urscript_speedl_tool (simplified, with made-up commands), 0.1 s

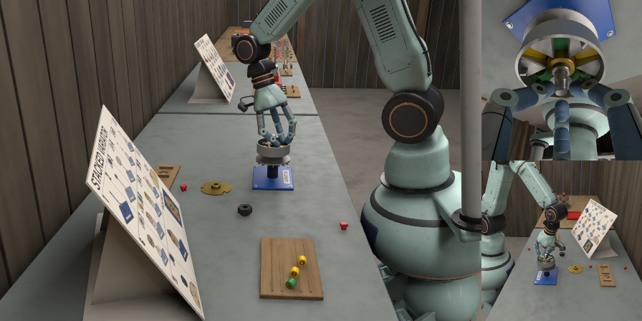R 110 392 1137, 32 93 -21, 86 -19 47, 18, tips 0 -18 147, 15 9 147, -14 8 146. Base. Camera 512, 0 37 93, 100 0 0

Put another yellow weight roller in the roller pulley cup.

speedl(in_tool([-0.031, 0.012, -0.084, 0.00, 0.00, 0.00]), a=5)
rq_move(206)
set_thumb([0.000, -0.019, 0.000])
set_index([0.018, 0.010, 0.000])
set_middle([-0.022, 0.014, 0.004])
set_base([0.000, 0.000, 0.00])
